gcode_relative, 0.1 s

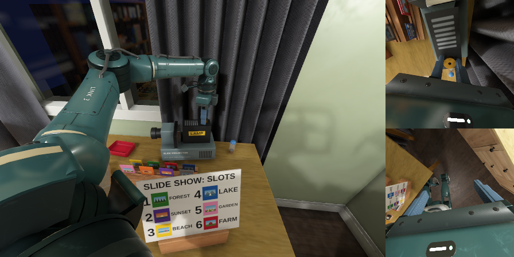R 353 -263 415, 0 0 -100, 0 -100 0, 110. L 537 376 182, -1 0 -100, 93 36 -1, 27. Base. Head 41 34. Camera 96 59 505, 62 54 -56, 66 -75 0

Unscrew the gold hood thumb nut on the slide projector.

T2 G91 G1 X0.0 Y0.0 Z0.0 A-0.1 B0.0 C8.8 S17.2
